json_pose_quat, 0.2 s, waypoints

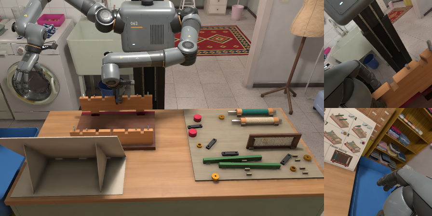R 424 -510 224, 0 0 -100, 91 -42 0, 96, tips 17 -13 122, 29 106 123, 6 107 125, -18 107 121. L 386 -137 110, -1 0 -100, 100 -1 -1, 10, tips 17 -32 123, 25 -59 125, 6 -59 124, -14 -58 121. Base. Camera 1449 18 839, -80 4 -60, 4 100 1
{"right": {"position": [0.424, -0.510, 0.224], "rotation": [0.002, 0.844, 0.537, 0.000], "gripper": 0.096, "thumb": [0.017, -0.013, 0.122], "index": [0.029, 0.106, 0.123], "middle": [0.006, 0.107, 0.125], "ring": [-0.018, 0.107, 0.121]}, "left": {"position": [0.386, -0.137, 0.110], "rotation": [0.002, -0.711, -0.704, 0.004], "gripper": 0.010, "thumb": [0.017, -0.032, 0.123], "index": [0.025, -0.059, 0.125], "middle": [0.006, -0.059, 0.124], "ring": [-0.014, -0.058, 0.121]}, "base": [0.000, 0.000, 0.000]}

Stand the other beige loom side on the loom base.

{"left": {"position": [0.391, -0.136, 0.108], "rotation": [0.002, -0.714, -0.701, 0.004], "gripper": 0.000, "thumb": [0.022, -0.069, 0.105], "index": [0.023, -0.036, 0.114], "middle": [0.006, -0.050, 0.119], "ring": [-0.013, -0.051, 0.119]}}
